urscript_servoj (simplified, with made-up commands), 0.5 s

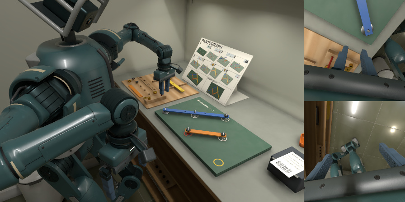R joints 126 81 -113 132 -77 96 -106, 311 -312 231, -1 0 -100, -38 -92 0, 110. L joints 89 91 -99 136 83 -83 11, 288 342 120, 0 -1 -100, -55 -84 0, 30. Torso joints 394. Base. Camera 466 -663 676, -20 83 -52, 97 22 -3
right: servoj([2.2060, 1.4086, -1.9698, 2.3065, -1.3388, 1.6776, -1.8576])
right: rq_move(0)
left: servoj([1.5532, 1.5933, -1.7197, 2.3694, 1.4551, -1.4502, 0.2001])
left: rq_move(186)
set_torso([0.394])
set_base([0.000, 0.000, 0.0000])

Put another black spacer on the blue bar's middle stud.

right: servoj([2.2047, 1.4091, -1.9708, 2.3077, -1.3414, 1.6765, -1.8573])
left: servoj([1.5480, 2.1374, -1.7258, 2.3641, 1.4531, -1.4446, 0.0873])
set_base([0.000, 0.000, 0.0001])
